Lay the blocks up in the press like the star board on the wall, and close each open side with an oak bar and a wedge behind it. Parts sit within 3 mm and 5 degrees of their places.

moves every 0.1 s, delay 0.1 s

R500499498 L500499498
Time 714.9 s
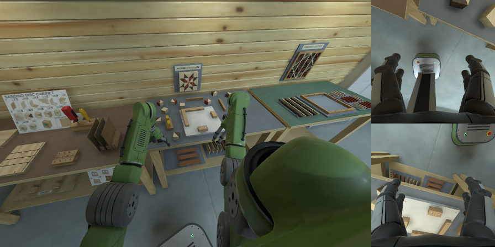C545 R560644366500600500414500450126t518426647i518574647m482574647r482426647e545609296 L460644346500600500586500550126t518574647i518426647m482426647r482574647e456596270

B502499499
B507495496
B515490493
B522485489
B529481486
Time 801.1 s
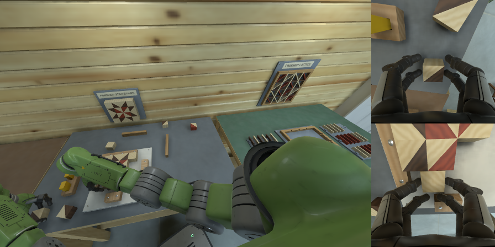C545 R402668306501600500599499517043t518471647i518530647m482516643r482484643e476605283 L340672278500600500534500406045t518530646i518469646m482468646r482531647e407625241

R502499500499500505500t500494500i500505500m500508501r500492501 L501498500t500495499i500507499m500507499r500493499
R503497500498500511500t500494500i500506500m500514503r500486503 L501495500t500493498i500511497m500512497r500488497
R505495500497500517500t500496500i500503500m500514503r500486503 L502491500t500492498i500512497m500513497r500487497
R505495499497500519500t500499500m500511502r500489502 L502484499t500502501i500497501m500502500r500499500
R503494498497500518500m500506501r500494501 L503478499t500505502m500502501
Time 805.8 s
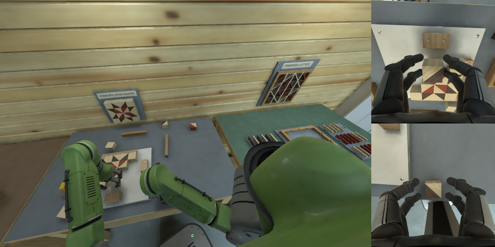C545 R475662300495598520596500526054t518465647i518535647m482535647r482465646e546626261 L413657306500600499402500482038t518527647i518473647m482472647r482528647e442617239

R499515499 L501517500
R499519499 L500521502r500489498
R500518499t500503500i500497500m500497500r500503500 L499519505t500503500i500497500m500508498r500492498
R500515499t500505500i500495500m500495500r500505500 L499516504t500508500i500492500m500502498r500497498
R500510499t500505500i500495500 L500512503m500501498r500498498
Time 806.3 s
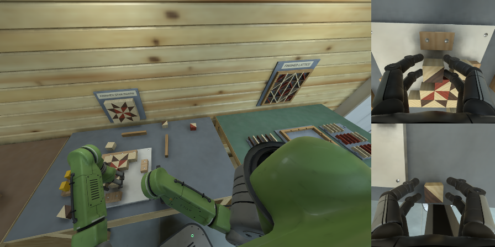C544 R475669300495598520596500526054t518465647i518535647m482535647r482466646e547629261 L412665307500600500401500483039t518528647i518473647m482472647r482529647e442622239

R501505498t500505500i500494500m500495500r500505500 L501507501m500500499r500499499
R501502498t500502500i500496499 Lm500499499r500500499
Rt500506498i500491497m500491498r500508498 L501500499500500502500m500499500r500501500
Rt500509498i500487497m500486497r500513497 L501498499499500505500m500498500r500502500
R501497500t500507498i500490497m500488497r500512497 L502497499498500511500m500497501r500503501
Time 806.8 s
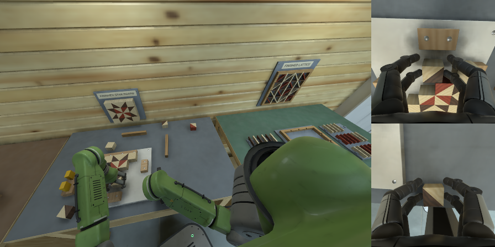C544 R475672300495598520596500526039t518472646i518527646m482529647r482471646e547631261 L412669308499600500402499483054t518535647i518465647m482470645r482530646e442624239

R501492500t500497501i500504501m500499500r500501500 L503495500498500516500m500496501r500504501
R500485499i500508503r500501501 L503495500497500519500r500504501
R500479499i500509503 L501495500497500518500
R500474499i500504501m500498500r500503500 L493497499498500511500
R500472499 L486499497499500504500m500499500
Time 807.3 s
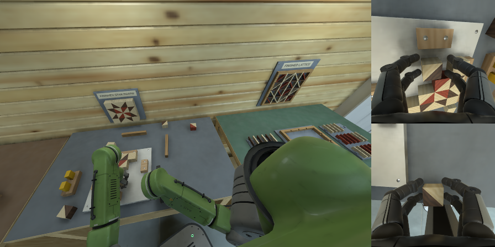C545 R474666300494598520596500526037t518473646i518526647m482529647r482470647e546629261 L412666308472596496405472483054t518535647i518465647m482466646r482534647e447625238

R500475499m500497500r500504499e493490503 L482500496
R499481499e494494503 L483500496
R497489501500503500500m500496499r500504499 L488499497
R494496504500507499500
R490499507500511500500m500495499r500504499 L503495499
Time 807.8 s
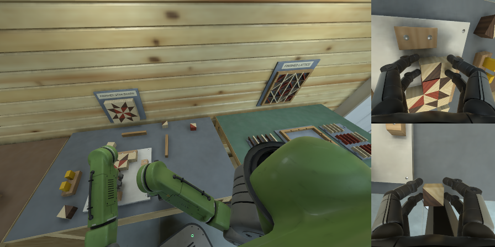C544 R474656300495598520597500525039t518473646i518527646m482529647r482471647e544624262 L405667307469595495406469484054t518535647i518465647m482465646r482535647e446625239

R487500509500515500500r500505499 L507490501
R484500510501517500500 L506485501
R483499511501519500500m500495499 L502482499
R482499512500519500500m500494499 L494486494501501499500
R482499512500519501500r500506499 L487493489502503498500
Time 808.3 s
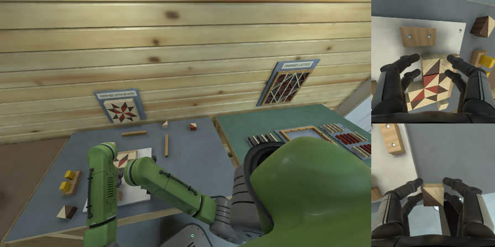C545 R467656306501598521600499498039t518473646i518527646m482529647r482471647e533623266 L406661307469595495407468484054t518535647i518465647m482465646r482535647e446622239

R482499512501519501500 L480497482504505496500
R483499512501519500500m500494499 L474498477505506495500
R483499512500519500500 L468499474505506494500
R483499512500519501500m500493499 L466500472505507493500
R482499512501519501500r500507499 L465500472505507493500
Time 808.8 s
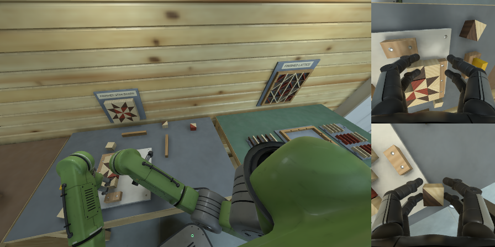C544 R458656313509598519593499463039t518473646i518527646m482529647r482471647e519621273 L395659298476597504403477490054t518535647i518465647m482465646r482535647e444624232

R483499512501519501500 L465500471505507493500
R483499512500519501500 L465499472505507493500
R483499512500519500500m500493498 L465499472505507493500e484492497
R483499513500519500500m500492498r500508498 L468503473504506493500
R483499513501519501500 L471507476503505494500
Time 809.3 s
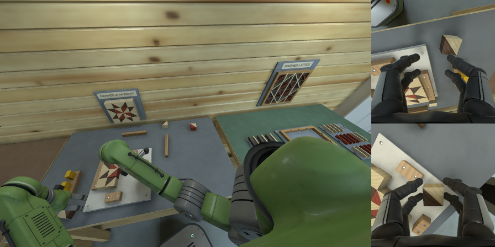C545 R448656319515598515574499433039t518473646i518527646m482529647r482471647e506618279 L376660284492598516400491502054t518535647i518465647m482465646r482535647e438623227

R484499512501519501500 L477510481503504495500
R484498512500519501500 L483509485502503497500
R484499513500519501500m500492498 L490506491501502498500
R484499513501519501500r500509498 L496503495
R485499512501518501500
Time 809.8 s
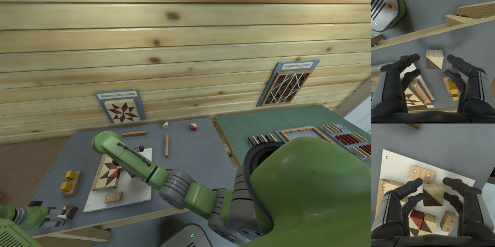C545 R439657326519598509546499411039t518473646i518527646m482528647r482471647e494615287 L365665275502598521400500509054t518535647i518465647m482465646r482535647e430622227

R487499510500516501500 L501500499
R490498508500513501500
R493498506500510501500m500491497r500509497
R496499503500506501500
R498499502
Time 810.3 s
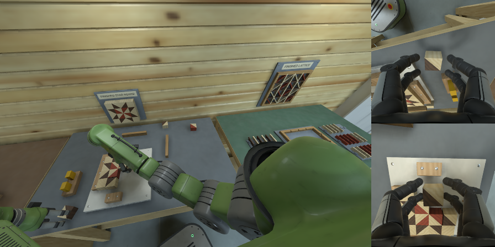C545 R432657331521598504520500402039t518473646i518527646m482528647r482472647e486612293 L365665274502598521400500509054t518535647i518465647m482465646r482535647e430623227

R500499501501501500500r500510498
hold
R502499499m500490498
hold
hold
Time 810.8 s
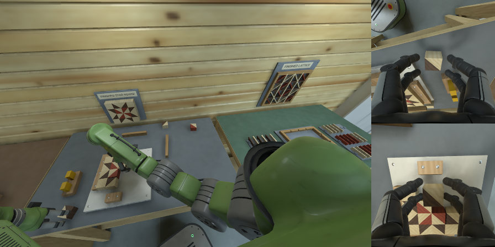C545 R431657332521598504518500402039t518473646i518527646m482528646r482472646e485612293 L365665274502598521400500509054t518535647i518465647m482465646r482535647e430623227

hold
Rm500490499r500511498 L502498500
R503498500
Rm500489498
R502499499
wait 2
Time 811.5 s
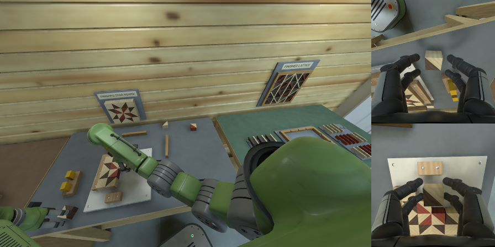C545 R431657332521598504518500402039t518473646i518527646m482529647r482472647e485611293 L365665275502598521400500509054t518535647i518465647m482465646r482535647e430622227

R501508500499499501500m500488497
R500517500e501510501
R499521500e500507500
R497519499t500497500i500503500m500491497r500508497e499505500
R496516499t500492500i500508500m500497498r500503498
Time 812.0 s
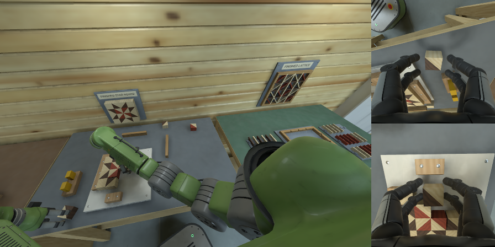C545 R430664332521598503519499402039t518473646i518527646m482528647r482472647e485614293 L365665275502598521400500509054t518535647i518465647m482465646r482535647e430622227

R497513499m500498498r500501498
R499507499m500499499r500501499
R501503499501500501500i500502500m500500499r500500499
R502499499502500501500m500501500r500499500
R502498499505500501500m500502500r500498500
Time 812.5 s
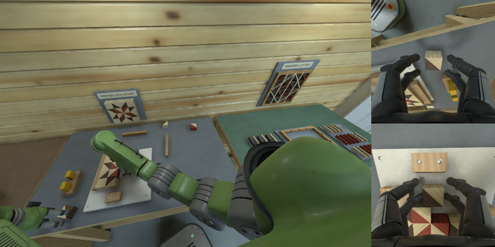C545 R429668332520598504518500402054t518465646i518535646m482530645r482470645e484616293 L365665274502598521400500509054t518535647i518465647m482465646r482535647e430622227

R502496497511500503500m500503500r500498500
R502495496516500504500m500504501r500496501
R502495496519500503500m500504501
R500495499518500503500r500497501
R499497507511500502500
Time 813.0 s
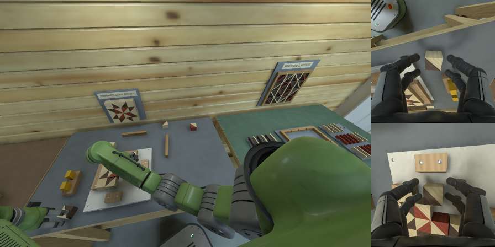C545 R429666331515595528518525405054t518465646i518535646m482534646r482466646e489623286 L365664275502598521400500509054t518535647i518465647m482465646r482535647e430622227

R498499514
R498499518501500500500
R498499517
R500500511
R501498505
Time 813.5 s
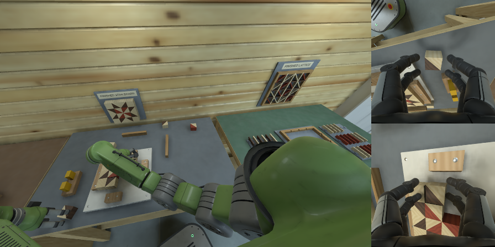C545 R427666338514593534518532407054t518465646i518535646m482535647r482465647e488624286 L365665275502598521400500509054t518535647i518465647m482465646r482535647e430622227

R502494497
R502489493 L502499499
R502485494
R503483498
R508486505499497500500
